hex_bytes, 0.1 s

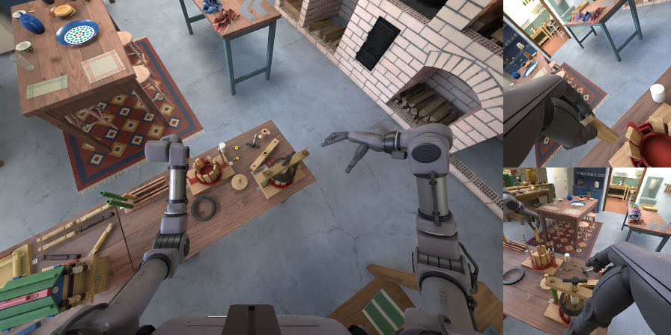R 292 523 245, -42 87 -25, -51 0 86, 96, tips 15 -12 123, 26 105 124, 5 106 125, -16 106 122, -40 102 103. L -330 706 362, 0 100 0, 28 0 -96, 6, tips 15 -36 124, 21 -57 125, 5 -56 125, -12 -43 56, -28 -40 51. Base. Head 0 69. Camera 981, 0 93 36, 100 0 0

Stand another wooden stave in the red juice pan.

8008008008008008000008008008008008008008008008008008008008008008008DB7C380B8047FE83CFFF800800800800800800800800800800800800800800800800800800800800
